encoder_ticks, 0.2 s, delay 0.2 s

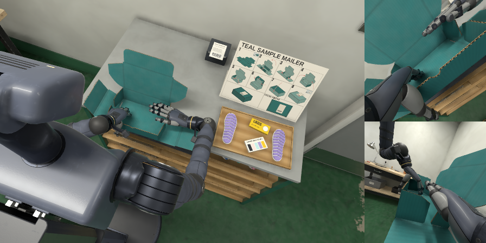R joints 15 17 -11 65 95 -87 -83, 434 -108 852, -21 62 -75, 22 78 59, 30, tips 56 104 74, 27 144 97, 4 153 102, -18 145 97, -40 123 85. L joints 0 22 -50 115 -17 -72 53, 378 65 834, 5 0 -100, -100 7 -5, 96, tips 15 8 123, 21 -106 124, 4 -107 126, -13 -107 122, -28 -103 103. Torso joints 815. Base. Camera -39 -268 1856, 46 7 -88, 32 -94 10
2217,2242,1922,2791,3134,1060,1101,30,56,104,74,27,144,97,4,153,102,-18,145,97,-40,123,85,2045,2301,1480,3353,1853,1234,2652,96,15,8,123,21,-106,124,4,-107,126,-13,-107,122,-28,-103,103,815,0,0,2048

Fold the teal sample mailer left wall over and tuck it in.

2221,2231,1920,2726,3130,1053,937,31,56,104,74,27,144,97,4,154,102,-18,145,97,-41,125,80,2056,2298,1484,3334,1888,1226,2639,96,16,8,124,21,-106,124,5,-107,127,-13,-107,122,-28,-104,102,815,0,0,2048
